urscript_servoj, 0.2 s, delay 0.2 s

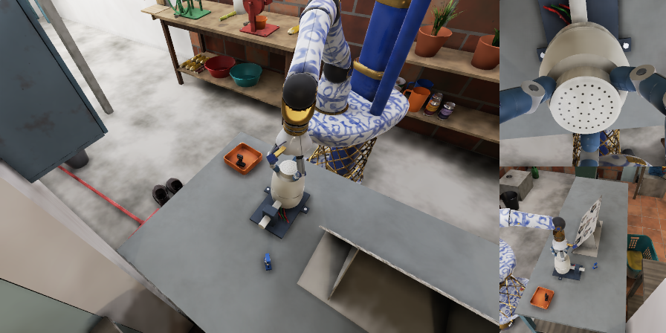R joints -16 34 27 75 -16 75 146, 499 293 166, 0 0 -100, -21 -98 0, 52, tips 0 -33 146, 36 13 146, -23 21 146. Torso joints 468. Camera 809 649 716, -29 -58 -76, -86 50 -5
servoj([-0.2876, 0.5920, 0.4777, 1.3112, -0.2724, 1.3009, 2.5503])
rq_move(162)
set_thumb([0.000, -0.033, 0.146])
set_index([0.036, 0.013, 0.146])
set_middle([-0.023, 0.021, 0.146])
set_torso([0.468])

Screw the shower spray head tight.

servoj([-0.2863, 0.5994, 0.4735, 1.2965, -0.2672, 1.3074, 2.5667])
rq_move(152)
set_thumb([0.000, -0.036, 0.146])
set_index([0.038, 0.014, 0.147])
set_middle([-0.026, 0.022, 0.146])
